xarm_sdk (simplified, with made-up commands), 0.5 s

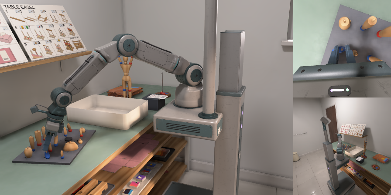R 507 570 53, 28 26 -92, 67 -74 0, 18. Base. Camera -362 1367 564, 42 -86 -27, -90 -43 -3
arm.set_servo_cartesian([506.5, 569.9, 53.0, 180.0, -22.5, 42.3])
arm.set_gripper_position(137)
base.move(0.0, 0.0, 0.0)

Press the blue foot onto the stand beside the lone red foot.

arm.set_servo_cartesian([506.5, 570.5, 40.8, 180.0, -22.5, 42.8])
